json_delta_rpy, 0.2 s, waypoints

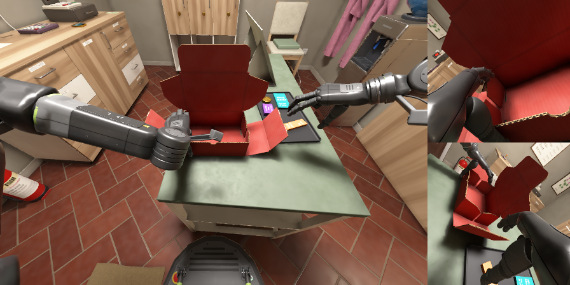R 502 -287 142, 20 21 -96, 34 90 27, 91, tips 15 -6 125, 23 99 125, 6 99 125, -10 40 66, -22 39 59. L 507 91 58, 35 -2 -94, -92 -19 -34, 96, tips 13 27 115, 21 -120 116, 4 -121 116, -12 -121 113, -29 -117 92. Base. Head 0 41. Camera 166 -2 443, 62 1 -78, 1 -100 0

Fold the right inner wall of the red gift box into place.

{"right": {"position": {"x": -2.6, "y": -20.2, "z": -13.3}, "rotation": {"roll": -2.7, "pitch": -3.2, "yaw": 9.6}, "thumb": {"thumb_x": 0.1, "thumb_y": 0.0, "thumb_z": 0.0}, "index": {"index_x": 0.0, "index_y": -0.1, "index_z": 0.0}, "middle": {"middle_x": 0.0, "middle_y": -0.3, "middle_z": -0.1}, "ring": {"ring_x": -0.1, "ring_y": -0.6, "ring_z": -0.5}, "little": {"little_x": 0.2, "little_y": -0.1, "little_z": -0.1}}, "left": {"position": {"x": -0.7, "y": 1.1, "z": -6.0}, "rotation": {"roll": -0.3, "pitch": 1.6, "yaw": 0.1}, "thumb": {"thumb_x": 2.0, "thumb_y": 0.0, "thumb_z": -1.0}, "middle": {"middle_x": -1.2, "middle_y": 12.0, "middle_z": 4.0}, "ring": {"ring_x": 0.1, "ring_y": 0.1, "ring_z": -0.3}, "little": {"little_x": 0.0, "little_y": -0.4, "little_z": 0.3}}, "head": {"pan": -0.1, "tilt": 0.1}}
